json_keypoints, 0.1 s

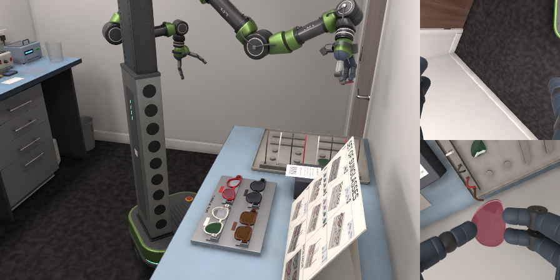R 387 -773 1226, 9 -16 -98, 89 45 1, 24, tips 0 -21 129, 12 20 131, -12 21 130. L 235 191 1057, 51 -16 -84, -82 20 -53, 126, tips 0 75 145, 12 -74 147, -12 -74 147. Base. Camera -600 -1721 1652, 39 81 -44, 90 -45 -2
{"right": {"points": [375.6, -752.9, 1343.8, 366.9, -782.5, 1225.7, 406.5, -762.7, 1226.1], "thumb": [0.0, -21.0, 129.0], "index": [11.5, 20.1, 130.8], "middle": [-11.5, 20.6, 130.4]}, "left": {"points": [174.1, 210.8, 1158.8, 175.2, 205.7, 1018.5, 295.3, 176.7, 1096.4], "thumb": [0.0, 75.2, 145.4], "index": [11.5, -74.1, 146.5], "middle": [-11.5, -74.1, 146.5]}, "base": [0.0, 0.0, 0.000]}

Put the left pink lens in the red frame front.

{"right": {"points": [297.6, -732.8, 1296.3, 296.7, -768.1, 1180.6, 325.5, -761.8, 1182.3], "thumb": [0.0, -17.2, 127.2], "index": [11.5, 17.7, 129.9], "middle": [-11.5, 17.8, 129.4]}, "left": {"points": [173.9, 210.9, 1159.2, 174.9, 205.7, 1018.8, 295.0, 176.7, 1096.8]}, "base": [0.0, 0.1, 0.000]}
